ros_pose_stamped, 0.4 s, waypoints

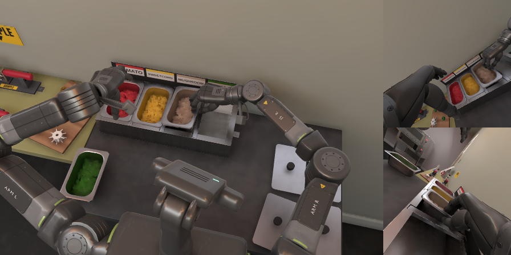R 583 68 105, 1 44 -90, 3 90 44, 0, tips 15 40 124, 23 55 125, 5 54 124, -10 43 56, -22 42 51. L 433 249 313, 26 0 -97, -97 0 -26, 96, tips 15 12 123, 21 -106 124, 4 -106 125, -13 -107 122, -28 -104 102. Base. Camera -110 -67 1077, 53 12 -84, 22 -97 1
right_pose: {position: {x: 0.5830, y: 0.0681, z: 0.1051}, orientation: {x: 0.015, y: 0.975, z: 0.224, w: 0.000}}
right_gripper: {position: 0.0000}
right_thumb: {thumb_x: 0.0155, thumb_y: 0.0404, thumb_z: 0.1238}
right_index: {index_x: 0.0229, index_y: 0.0548, index_z: 0.1251}
right_middle: {middle_x: 0.0047, middle_y: 0.0543, middle_z: 0.1243}
right_ring: {ring_x: -0.0097, ring_y: 0.0429, ring_z: 0.0557}
right_little: {little_x: -0.0218, little_y: 0.0419, little_z: 0.0505}
left_pose: {position: {x: 0.4332, y: 0.2490, z: 0.3127}, orientation: {x: -0.701, y: 0.702, z: -0.092, w: 0.091}}
left_gripper: {position: 0.0960}
left_thumb: {thumb_x: 0.0151, thumb_y: 0.0120, thumb_z: 0.1231}
left_index: {index_x: 0.0211, index_y: -0.1057, index_z: 0.1242}
left_middle: {middle_x: 0.0040, middle_y: -0.1062, middle_z: 0.1253}
left_ring: {ring_x: -0.0125, ring_y: -0.1069, ring_z: 0.1215}
left_little: {little_x: -0.0281, little_y: -0.1044, little_z: 0.1022}
base: {forward: 0.0000, left: 0.0000, turn_left: 0.000}

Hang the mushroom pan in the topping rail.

right_pose: {position: {x: 0.5830, y: 0.0656, z: 0.1085}, orientation: {x: 0.015, y: 0.975, z: 0.223, w: 0.000}}
right_gripper: {position: 0.0035}
right_thumb: {thumb_x: 0.0152, thumb_y: 0.0375, thumb_z: 0.1239}
right_index: {index_x: 0.0230, index_y: 0.0567, index_z: 0.1253}
right_middle: {middle_x: 0.0042, middle_y: 0.0571, middle_z: 0.1245}
right_ring: {ring_x: -0.0098, ring_y: 0.0431, ring_z: 0.0556}
right_little: {little_x: -0.0214, little_y: 0.0419, little_z: 0.0504}
left_pose: {position: {x: 0.4333, y: 0.2491, z: 0.3126}, orientation: {x: -0.701, y: 0.702, z: -0.093, w: 0.091}}
